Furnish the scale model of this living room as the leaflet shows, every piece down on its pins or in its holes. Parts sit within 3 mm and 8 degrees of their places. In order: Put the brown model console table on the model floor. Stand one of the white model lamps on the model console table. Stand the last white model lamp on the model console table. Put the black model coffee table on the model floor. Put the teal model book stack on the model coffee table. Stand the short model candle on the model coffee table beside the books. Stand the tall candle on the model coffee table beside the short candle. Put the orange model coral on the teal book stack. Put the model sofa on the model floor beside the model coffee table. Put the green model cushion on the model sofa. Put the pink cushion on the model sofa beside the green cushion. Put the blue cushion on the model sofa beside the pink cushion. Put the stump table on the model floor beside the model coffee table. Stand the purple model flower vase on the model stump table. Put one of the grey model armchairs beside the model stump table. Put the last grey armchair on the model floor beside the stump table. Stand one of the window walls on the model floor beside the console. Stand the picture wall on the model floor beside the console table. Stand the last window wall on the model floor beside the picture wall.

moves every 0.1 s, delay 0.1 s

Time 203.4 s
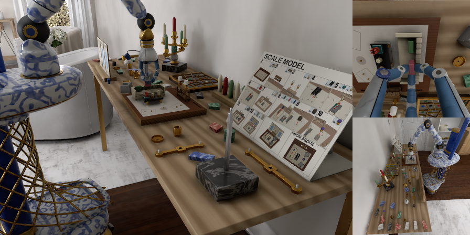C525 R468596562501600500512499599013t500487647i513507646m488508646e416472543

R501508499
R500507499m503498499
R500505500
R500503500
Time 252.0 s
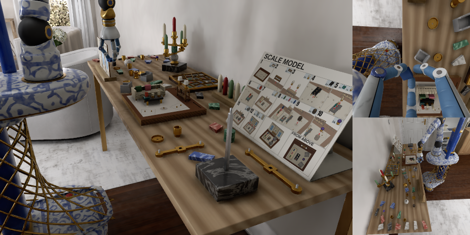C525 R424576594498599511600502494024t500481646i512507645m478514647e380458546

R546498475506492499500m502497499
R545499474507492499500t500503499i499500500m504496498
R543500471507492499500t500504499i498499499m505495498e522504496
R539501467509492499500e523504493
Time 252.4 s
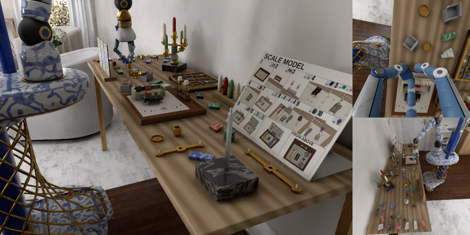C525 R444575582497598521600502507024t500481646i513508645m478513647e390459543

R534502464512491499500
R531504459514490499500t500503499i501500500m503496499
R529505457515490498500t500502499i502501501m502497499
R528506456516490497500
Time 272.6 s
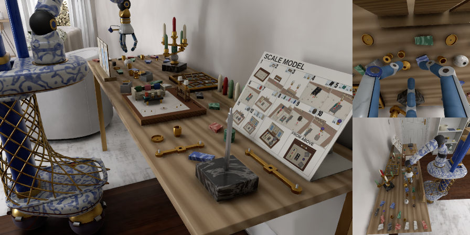C525 R425582682501600500516499599041t500472647i525514647m475514647e370480646

hold
R497502507
R493503514
R488503523
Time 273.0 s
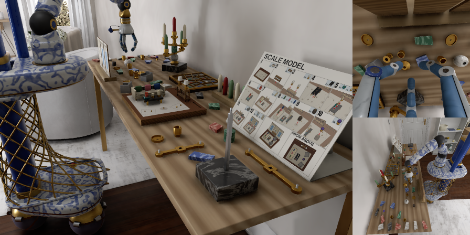C525 R424583683501600501516499599041t500472647i525514647m475514647e370480646

R482503531500499500500
R477503539
R474504545
R474504546500499500500e485503506
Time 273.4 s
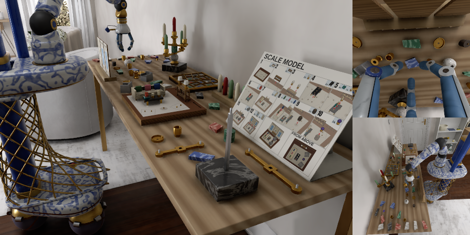C525 R416583696501600500516500599041t500472647i525514647m475514647e367484651

R474503546e485504506
R474503547e487505505
R474504548501499501500e488507506
R474505547
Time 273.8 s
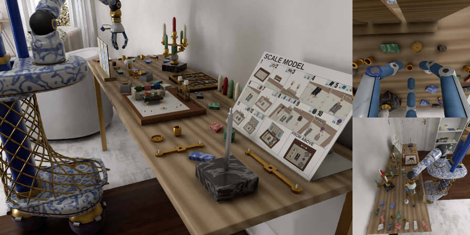C525 R404584715501600500515500599041t500472647i525514647m475514647e362494659

R475507546
R481515540501499500500
R486523533
R493529524
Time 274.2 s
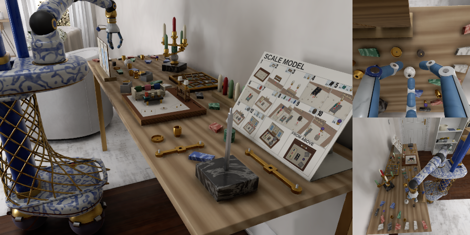C525 R393588733500600500513500599041t500472647i525514647m475514647e361509666

R498531515
R501525510
R502517508
R503509507
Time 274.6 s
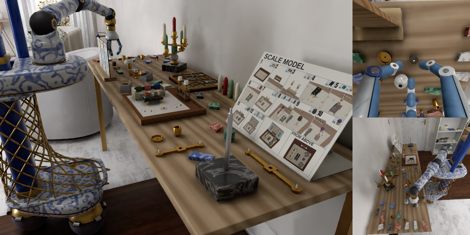C525 R390600738500600500513500599041t500472647i525514647m475514647e363520669

R503504506
hold
hold
R501506509
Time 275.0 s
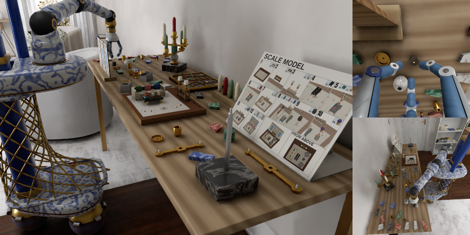C525 R391602737500600501513499599041t500472647i525514647m475514647e363521669

R500512510
R500518511
R500522511
R501522511
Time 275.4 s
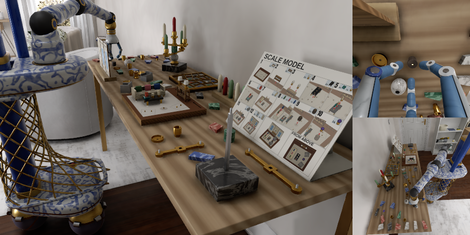C525 R390606739500600501513499599041t500472647i525514647m475514647e363525670

R502519510
R502514509
R502509509
R502506509
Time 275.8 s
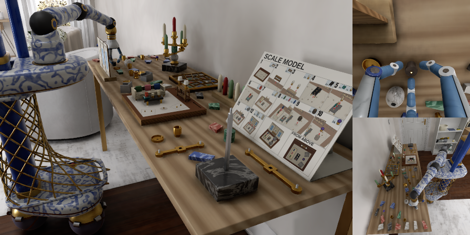C525 R390614739500600501513499599041t500472647i525514647m475514647e364531670

hold
hold
hold
Rt500506500i495497500m504498500
hold
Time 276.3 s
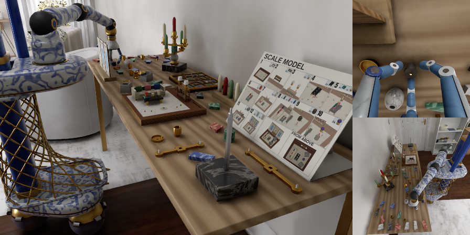C525 R390615739500600501513499599041t500472647i525514647m475514647e365532670

Rt500506500i495497500m504497500
Rt500504500i496498500m504497500
Rt500502499i498499499m501499499
Rt500504498i495497498m505498498
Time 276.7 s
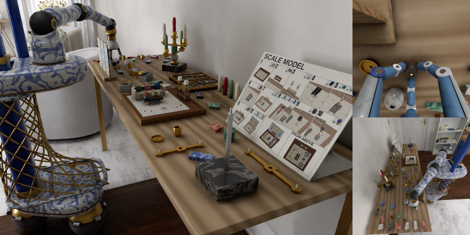C525 R390615739500600501513499599029t500478647i519511647m479512647e364532670

hold
Rm504498499
hold
hold
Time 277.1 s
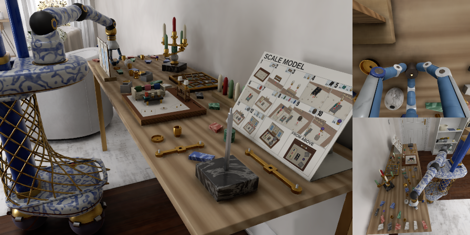C525 R390615739500600501513499599026t500480646i518510646m481511646e364532670

R503499508
R503496508
R502489508
R502480508
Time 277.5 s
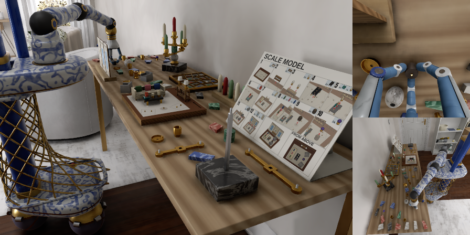C525 R390613740500600501513499599026t500480646i518510646m481511646e365531670

R502470507
R502462507e485451492
R502458505e485449490
R504459502e488446486
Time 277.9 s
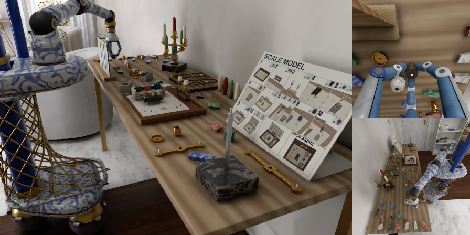C525 R390600739500600501513499599026t500480646i518510646m481511646e363522670

R509466492
R513475482
R517486470
R520495461
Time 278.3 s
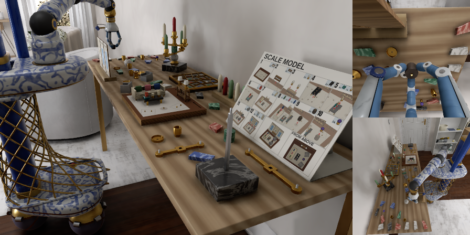C525 R393584734500600501513499599026t500480646i518510646m481511646e361507666

R522500457498500500500
R523502456e495453470
R523502456t500502500i495499499m503497499
R523502455
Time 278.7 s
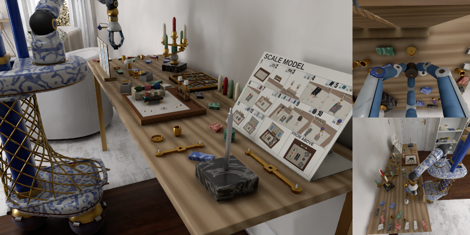C525 R401583714500600501513499599026t500480646i518510646m481511646e360490657

R524502455
R524501455
R523501456
R523501456t500503499i497498498m505498498e506472469
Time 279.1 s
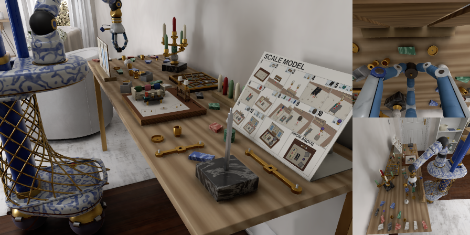C525 R411583692500600501513499599026t500479647i517511647m480510647e363480648

R524502455e507475470
R523502456e509477469
R524501455
R523501456
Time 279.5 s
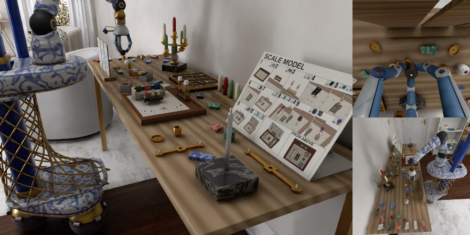C525 R420583671500600501513499599026t500480647i518511646m480510646e368473640

R523501456
R523501456
R523501455
R523501455e512488473
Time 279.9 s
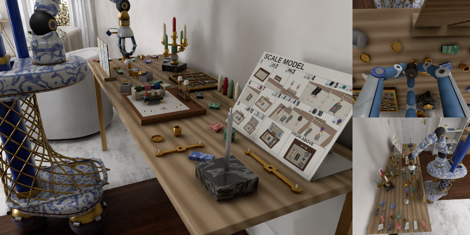C525 R430583650500600500513500599026t500480647i518511646m480510646e374469631

R523501456e512490475
R523501456e514491474
R524501455e516493474
R523501455i497497499m504498498e517495474
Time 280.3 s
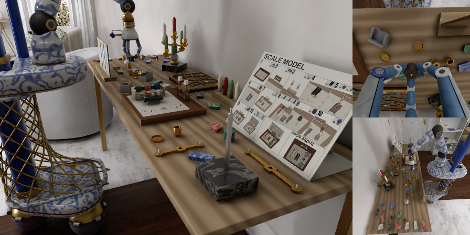C525 R439583629500600500513500599026t500480647i518511646m480510646e381467624

R523501455e518496474
R523501455e519498475
R523501455e520500475
R523501456e521502475
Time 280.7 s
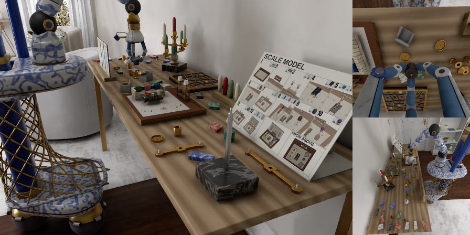C525 R449583608500600500513500599026t500480647i518510647m481511646e389468617

R523501455e522504474
R523501455e523506473
R523501455e524508472
R523501455e524509471
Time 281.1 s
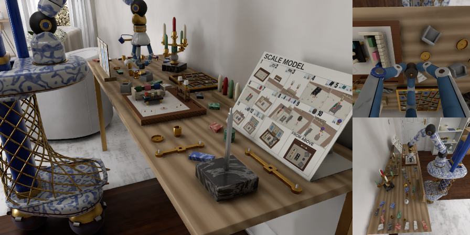C525 R458583587500600500513500599026t500480647i518510647m481511646e398471610

R522502456e524511470
R522502455e525513468
R523501455e524515466
R523501455e524518465
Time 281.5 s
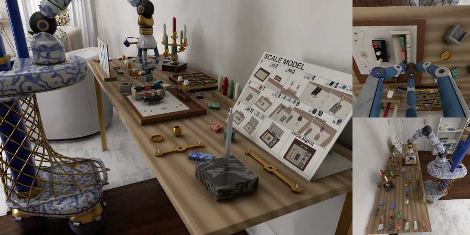C525 R468583566500600500513500599026t500480647i518510647m481511646e408476601

R523501455e523520463
R522501455e522522461
R522502456e521526460
R521504458
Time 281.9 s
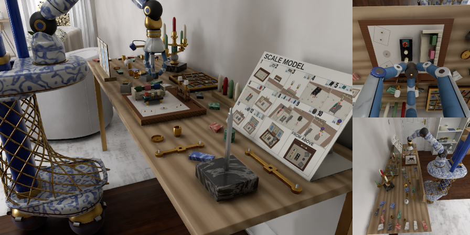C525 R477583544500600500513500599026t500480647i518510647m481511646e417484589

R518511464
R515519471
R510529483
R505536493
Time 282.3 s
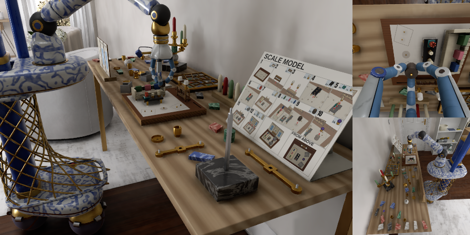C525 R485587527499600500513500599026t500480647i518510647m481511646e424496577

R502536498
R501531501i496499498m503498499
R500521502
R500512502
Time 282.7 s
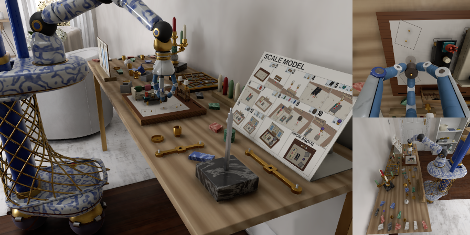C525 R487602524500600500513500599026t500480647i518510647m481511646e428504573

hold
R500502502
hold
hold
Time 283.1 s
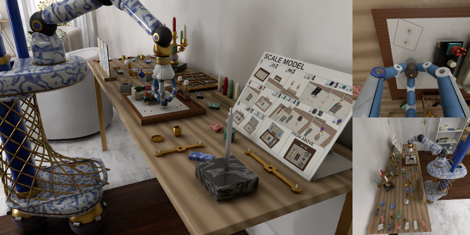C525 R486605524500600499513501599026t500480647i518510646m480511646e428506573

hold
hold
R500502503
R500502504
R500502504
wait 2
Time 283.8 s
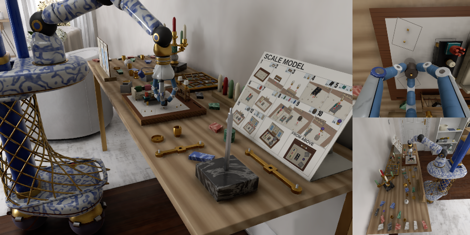C525 R486605525500600499513501599026t500480647i518510646m480511646e428505573

hold
R500502501
R500503500
R500505499
R500506500
R500506501
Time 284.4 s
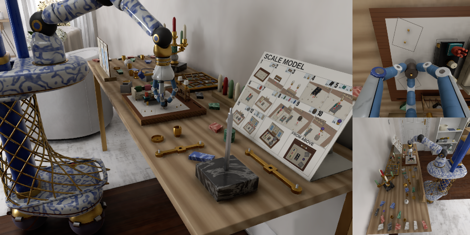C525 R486606524500600499513501599026t500480647i518510646m480511646e428506573

R500506502e502510490
R500506502
R500506502
Rt500503499i498498500
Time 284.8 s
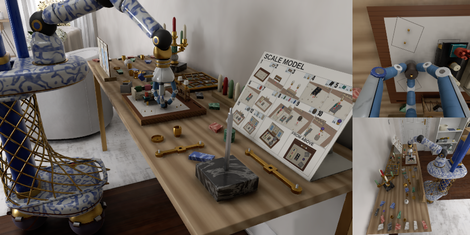C525 R486608524500600499513501599026t500480646i518510646m480511646e429508573

hold
hold
R500499501
R500496501
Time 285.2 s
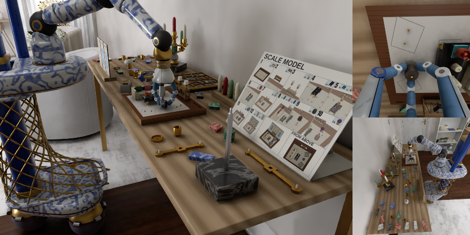C525 R486608524500600499513501599026t500480646i518510647m481511646e429508573

R500495502
R500496502
R500498502
hold
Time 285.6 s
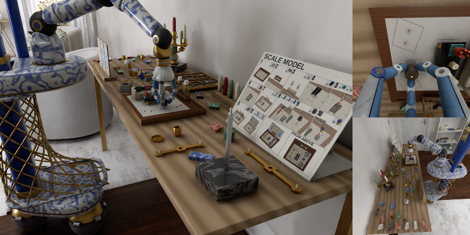C525 R486606524500600499513501599026t500480646i518510647m481511646e429507573

Ri496499499
hold
hold
R500503501
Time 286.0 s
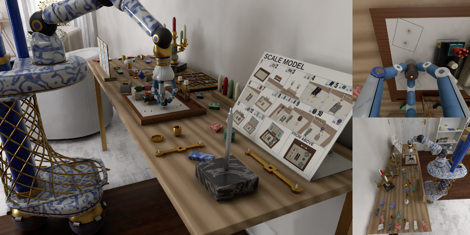C525 R486606524500600499513501599026t500480646i518510647m481511646e429506573

R499506501
R499508501
R500508502
R500507502
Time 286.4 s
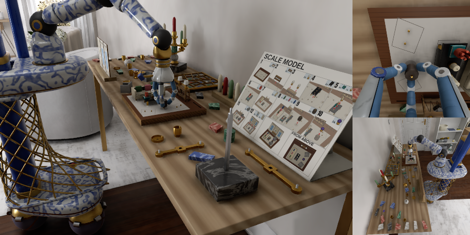C525 R486608524500600499513500599026t500480646i518511647m480511646e429507573

R500505501
R500504502
hold
hold
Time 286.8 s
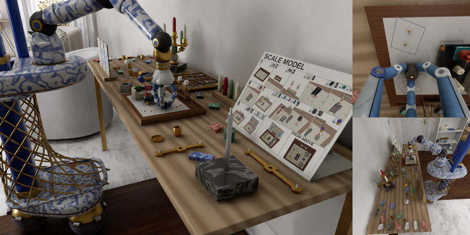C525 R486610524500600499513501599026t500480647i518510647m480511646e429508573

hold
Rt500502499i498499499m502499499
Rt500501500i500501500m501500500
Rt500499500i501501500m499501500
Rt500498500i502501500m498501500
Rt500498500i502501500m498501500
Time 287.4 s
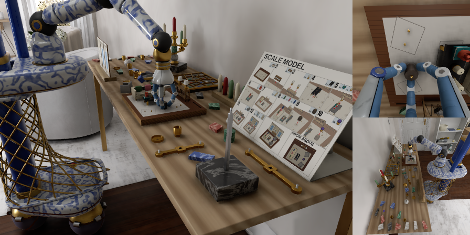C525 R486610524500600499513501599028t500478647i518511647m480511646e429508573

Rt500497500i503502500m497502500
Rt500497500i503502500m498501500
Rt500497500i503502500m499500500
Rm500501500
